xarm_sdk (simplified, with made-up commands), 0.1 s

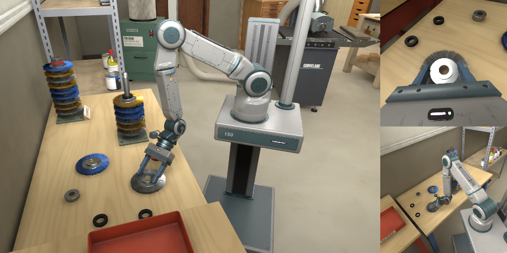R 399 -339 29, 72 -27 -64, -36 -93 0, 70. Base. Camera 1102 27 730, -82 -23 -52, -28 96 1
arm.set_servo_cartesian([399.1, -338.6, 28.8, 180.0, -50.1, -20.9])
arm.set_gripper_position(538)
base.move(0.0, 0.0, 0.0)

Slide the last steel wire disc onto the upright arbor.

arm.set_servo_cartesian([399.0, -338.6, 28.9, 180.0, -50.0, -20.9])
arm.set_gripper_position(229)
base.move(0.1, 0.0, 0.0)
